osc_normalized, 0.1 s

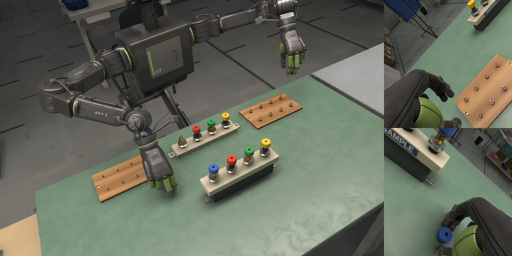R 571 -289 17, -1 0 -100, 99 -11 -1, 31, tips 15 23 124, 24 69 125, 6 70 125, -10 40 66, -21 39 59. L 489 311 150, 0 0 -100, -93 36 0, 37, tips 16 -21 124, 23 -73 126, 6 -73 125, -10 -40 66, -21 -39 59. Base. Camera 1113 -468 743, -65 35 -67, 55 83 -10

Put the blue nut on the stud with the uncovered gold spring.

[0.000, 0.000, 0.000, 0.000, 0.000, 0.000, 0.50, 0.000, 0.007, 0.000, 0.000, -0.014, 0.000, 0.000, -0.014, 0.000, 0.000, 0.000, 0.000, 0.000, 0.000, 0.000, 0.000, 0.000, 0.000, 0.000, 0.000, 0.000, 0.23, 0.000, 0.000, 0.000, 0.000, 0.000, 0.000, 0.000, 0.000, 0.000, 0.000, 0.000, 0.000, 0.000, 0.000, 0.000, 0.000, 0.000, 0.000]
